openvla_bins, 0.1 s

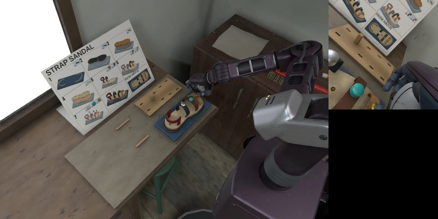R 127 -71 1128, -3 59 81, -75 -55 37, 14, tips 14 21 91, 14 58 92, 6 37 63, -8 34 55, -18 34 49. Base. Camera 960, 3 -58 -81

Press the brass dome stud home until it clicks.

128 128 129 128 128 128 46 128 128 128 128 128 128 128 128 128 128 128 128 128 128 128 128 128 128
